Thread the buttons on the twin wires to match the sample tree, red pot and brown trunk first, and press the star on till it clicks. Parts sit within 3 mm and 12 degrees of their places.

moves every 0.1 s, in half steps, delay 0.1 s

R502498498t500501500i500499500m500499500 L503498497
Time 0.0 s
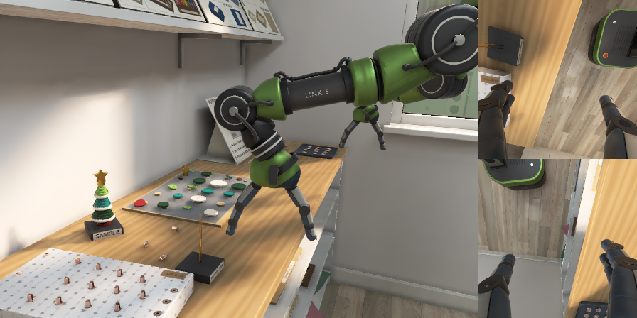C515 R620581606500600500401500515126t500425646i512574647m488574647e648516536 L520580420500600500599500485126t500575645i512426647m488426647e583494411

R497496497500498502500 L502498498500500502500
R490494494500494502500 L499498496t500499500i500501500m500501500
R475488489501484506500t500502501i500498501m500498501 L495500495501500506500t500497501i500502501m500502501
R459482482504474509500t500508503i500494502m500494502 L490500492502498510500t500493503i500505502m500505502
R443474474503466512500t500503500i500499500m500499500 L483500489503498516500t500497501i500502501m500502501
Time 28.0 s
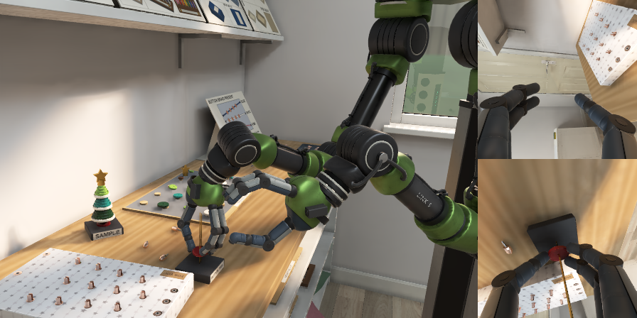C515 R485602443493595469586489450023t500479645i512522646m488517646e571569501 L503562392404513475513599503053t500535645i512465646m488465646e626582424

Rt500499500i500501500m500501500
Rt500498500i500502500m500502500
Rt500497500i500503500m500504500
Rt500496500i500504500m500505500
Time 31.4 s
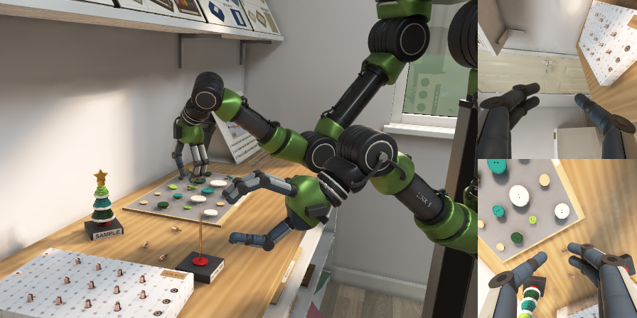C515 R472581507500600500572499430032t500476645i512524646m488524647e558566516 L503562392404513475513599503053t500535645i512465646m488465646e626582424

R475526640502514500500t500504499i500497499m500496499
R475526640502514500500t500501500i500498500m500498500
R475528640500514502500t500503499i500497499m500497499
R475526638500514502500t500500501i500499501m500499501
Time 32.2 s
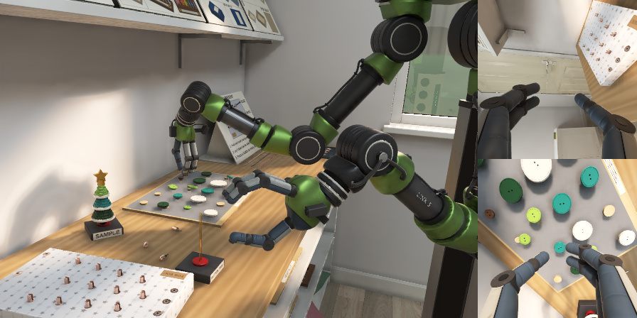C515 R463591552501600499560499420025t500479645i512521646m488520647e554564534 L503562392404513475513599503053t500535645i512465646m488465646e626582424

R477528638502514502500i500499500
R476528636500514502500t500501500
R479538622500512502500i500499500
R482548604500510502500i500499500
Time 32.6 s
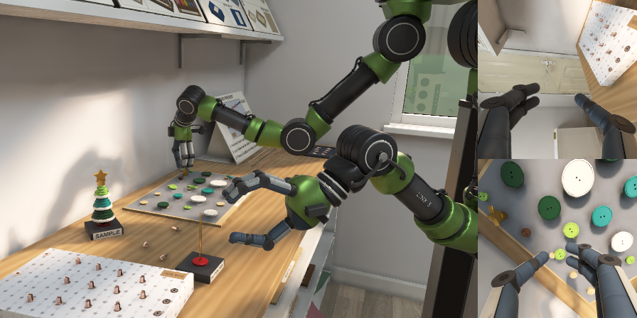C515 R458596574501600499554499416025t500479646i512521647m488520647e550560543 L503562392404513475513599503053t500535645i512465646m488465646e626582424

R490550573
R493540545
R498524520502502502500
hold
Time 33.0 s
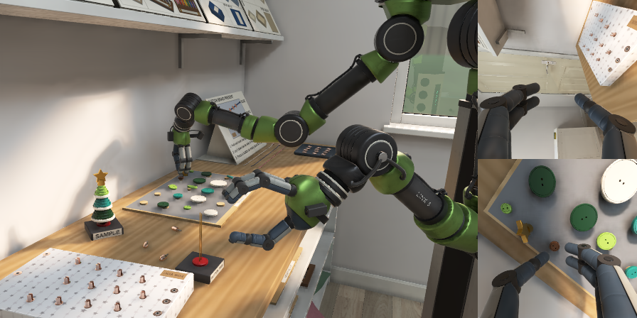C515 R456603588500600499550499413023t500479646i512520647m488520647e547556549 L503562393404513475513599503053t500535645i512465646m488465646e626582424

hold
hold
R502500500500500500500
R502498500
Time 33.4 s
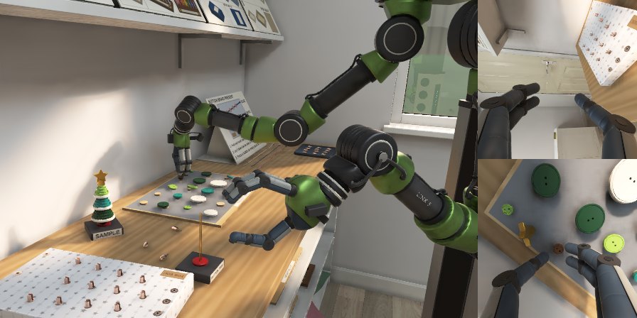C515 R455605589500600500549500413023t500479646i512520647m488520647e547556550 L503562393404513475513599503053t500535645i512465646m488465646e626582424

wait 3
R502498498
R502498496
hold
hold
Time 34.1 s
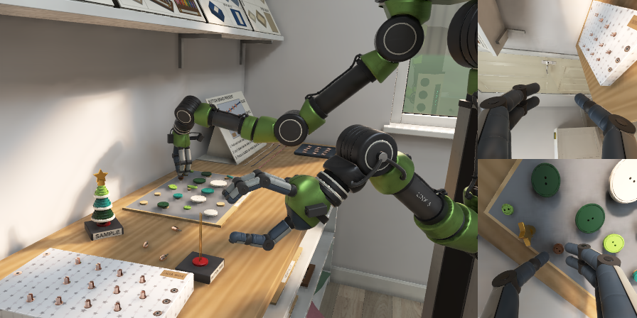C515 R455605589500600500549500413023t500479646i512520647m488520647e547556550 L503562393404513475513599503053t500535645i512465646m488465646e626582424

hold
R502490500
R502484500
R502478500
R502478500
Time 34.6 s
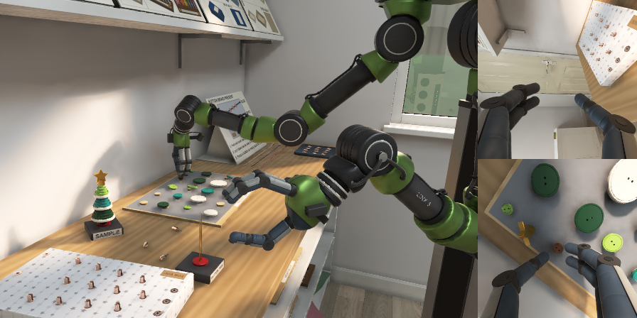C515 R455604589500600500549500413023t500479646i512520647m488520647e547556549 L503562393404513475513599503053t500535645i512465646m488465646e626582424

hold
hold
hold
hold
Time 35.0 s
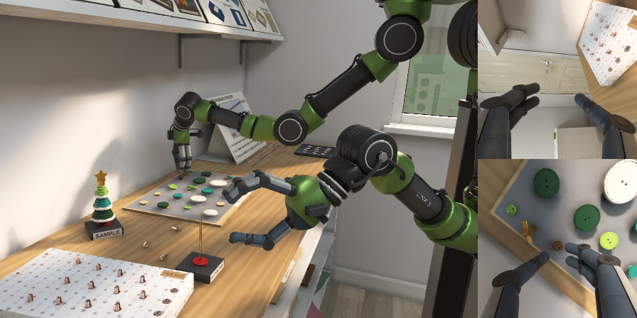C515 R455601589500600500549500413023t500479646i512520647m488520647e547555550 L503562392404513475513599503053t500535645i512465646m488465646e626582424

hold
Rt500497501i500502501m500502501
Rt500484504i500515504m500515504
Rt500468504i500532504m500532504
Rt500457501i500547500m500543501
Rt500462496i500536497m500536497
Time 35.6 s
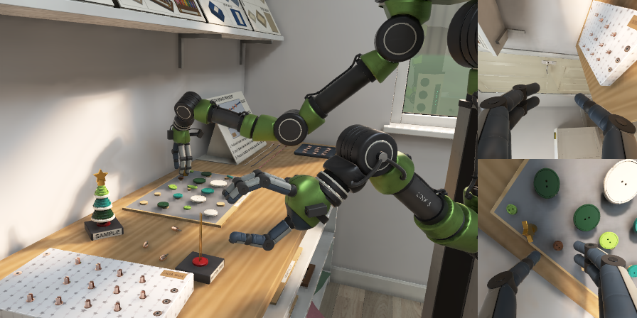C515 R455601589500600500549500413066t500458650i512541651m488540651e547555550 L503562393404513475513599503053t500535645i512465646m488465646e626582424

Ri500524495m500524495
Rt500488496i500511496m500514496
hold
Ri500503499
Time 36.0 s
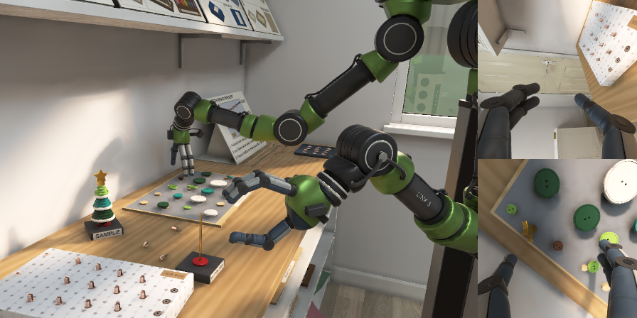C515 R455601589500600500549500413126t500427646i512572647m488572647e547555550 L503562393404513475513599503053t500535645i512465646m488465646e626582424

R502500498t500509500i500492500m500491500
R502506498t500505502i500498501m500498501
R502516498502498500500t500507502i500494501m500496501
R502530496502496500500t500504499i500495499m500496499
R502534496502494500500t500509498i500490499m500490499
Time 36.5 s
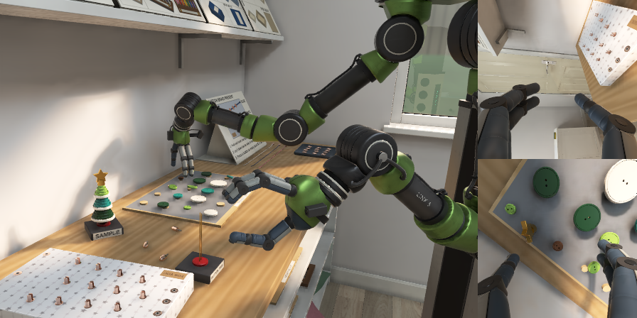C515 R455603589500600500550500413121t500432647i512569647m488570648e547556550 L503562393404513475513599503053t500535645i512465646m488465646e626582424

R502530498t500508498i500490499m500491499
R502520498t500510500i500489500m500490500
Rt500512500i500488500m500489500
Rt500512500i500488500m500489500
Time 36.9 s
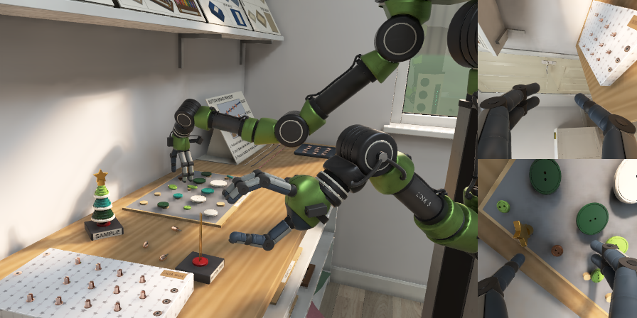C515 R455608588500600501552500414099t500442645i512556647m488558647e547556549 L503562393404513475513599503053t500535645i512465646m488465646e626582424

Rt500511497i500488496m500489500
Rt500512491i500488490m500489494
R502498500t500513485i500487485m500489490
Rt500512487i500489488m500487485
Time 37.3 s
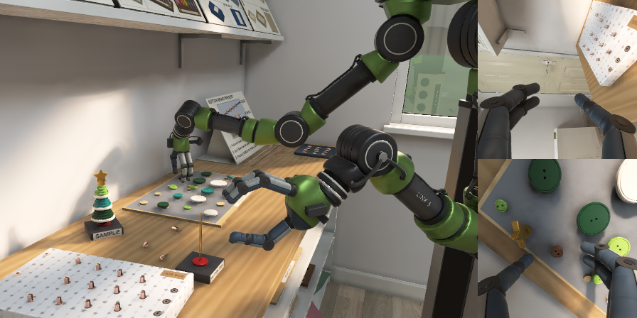C515 R455608588500600501552500415068t500457642i512540643m488544646e547556549 L503562392404513475513599503053t500535645i512465646m488465646e626582424

Rt500511492i500489493m500489489
Rt500511497i500490498m500489493
Rt500510499i500489499m500490497
Rt500505500i500495500
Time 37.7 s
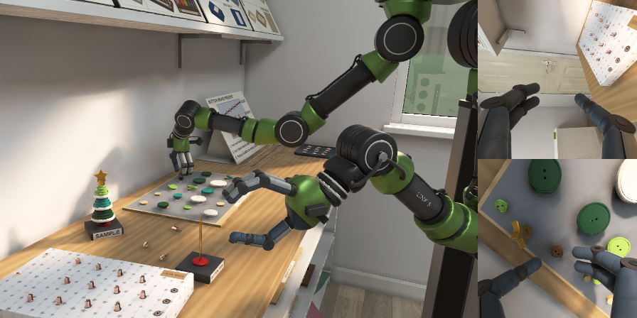C515 R455608588500600501552500415039t500472630i512526631m488529631e547556549 L503562393404513475513599503053t500535645i512465646m488465646e626582424

Rt500505500i500495500m500495500
Rm500495500
Rt500502499i500498499m500499500
R502500500t500501500i500499500m500498500
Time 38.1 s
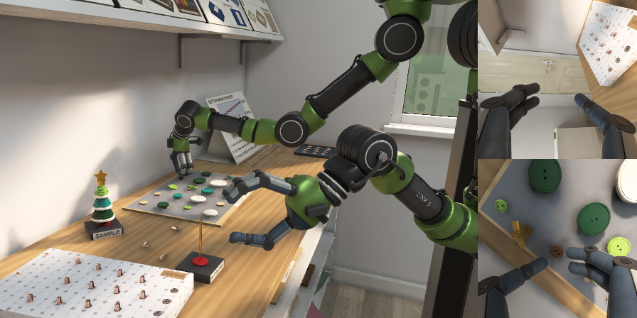C515 R455608588500600501552500415024t500479630i512519631m488521630e547556549 L503562393404513475513599503053t500535645i512465646m488465646e626582424

R502506500t500502499i500498500
R502514500t500501500i500500501m500498500
R502522502
R500526502498498500500i500501500
